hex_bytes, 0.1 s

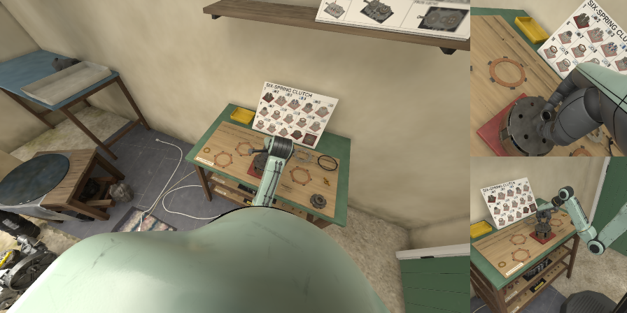R 158 641 462, 0 100 0, 18 0 98, 8, tips 19 37 149, 21 75 150, 8 54 76, -14 52 67. Base. Camera 767, 0 81 59, 100 0 0

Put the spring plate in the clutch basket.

800800800800800800FFF80B80C801800800800800800800800800800800800800
